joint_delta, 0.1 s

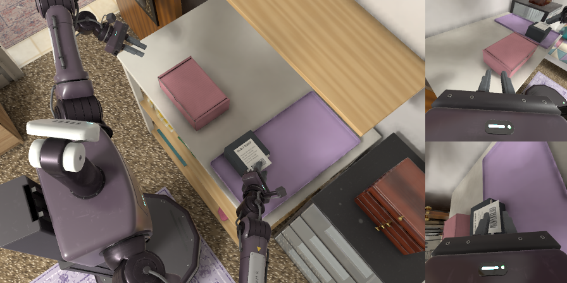R joints 61 56 -89 115 -15 -20 -55, 518 -39 91, 56 60 -57, 16 -75 -64, 29. L joints 156 60 105 92 80 31 -78, 316 532 154, 70 -50 -51, -59 -81 0, 22. Torso joints 687. Base. Camera 210 -328 1312, 15 34 -93, 91 -42 0

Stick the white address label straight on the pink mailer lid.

R505490497501499490505500 L499501501499499500499500 B500500500
